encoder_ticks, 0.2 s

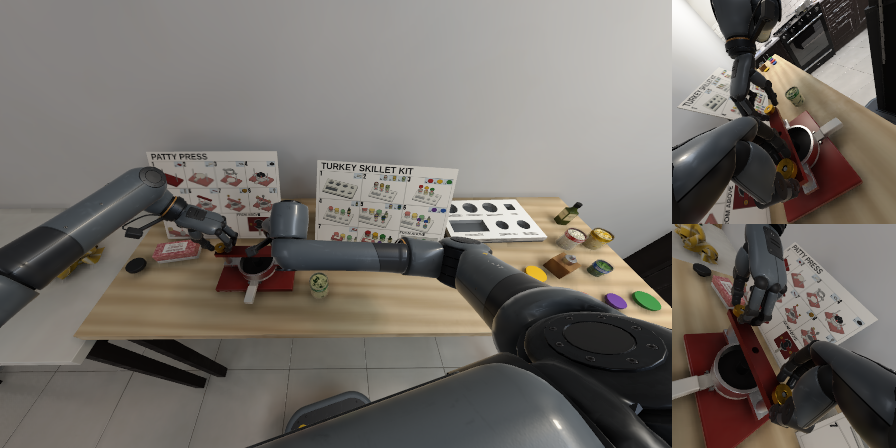R joints 44 32 -62 111 21 -78 60, 538 36 128, 1 0 -100, 95 31 1, 32, tips 16 22 124, 26 71 125, 6 71 125, -14 43 56. L joints 54 57 -52 83 111 -77 -73, 581 198 128, 0 0 -100, 20 98 0, 31, tips 18 -23 123, 26 -70 124, 6 -71 125, -14 -42 57. Torso joints 791. Base. Camera 127 -21 645, 65 -18 -74, -27 -96 0
2546,2407,1341,3307,2290,1164,2736,32,16,22,124,26,71,125,6,71,125,-14,43,56,2659,2692,1460,2992,3309,1177,1212,31,18,-23,123,26,-70,124,6,-71,125,-14,-42,57,791,0,0,2048

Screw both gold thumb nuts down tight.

2569,2473,1353,3316,2451,1306,2501,33,16,22,124,25,71,125,6,70,125,-14,42,59,2618,2778,1445,3117,3267,1356,1447,32,17,-22,123,26,-71,124,6,-72,124,-14,-40,63,791,0,0,2048
